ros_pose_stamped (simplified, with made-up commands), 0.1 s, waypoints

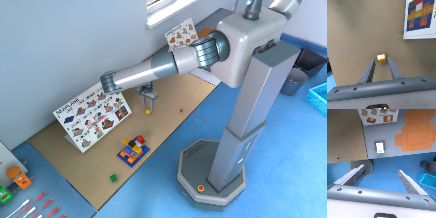R 414 -439 550, 0 0 -100, 0 -100 0, 128. L 423 314 46, 0 0 -100, 93 37 0, 47. Base. Camera -468 846 1168, 54 -40 -74, -59 -80 0
right_pose: {position: {x: 0.4140, y: -0.4390, z: 0.5497}, orientation: {x: -1.000, y: 0.001, z: 0.001, w: 0.001}}
right_gripper: {position: 0.1280}
left_pose: {position: {x: 0.4230, y: 0.3138, z: 0.0462}, orientation: {x: -0.560, y: -0.828, z: -0.001, w: 0.002}}
left_gripper: {position: 0.0474}
base: {forward: 0.0000, left: 0.0000, turn_left: 0.000}

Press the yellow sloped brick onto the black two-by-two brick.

right_pose: {position: {x: 0.4145, y: -0.4389, z: 0.5495}, orientation: {x: -1.000, y: 0.001, z: 0.000, w: 0.001}}
left_pose: {position: {x: 0.4234, y: 0.3132, z: 0.0454}, orientation: {x: -0.560, y: -0.828, z: -0.001, w: 0.000}}
base: {forward: -0.0001, left: 0.0002, turn_left: 0.000}
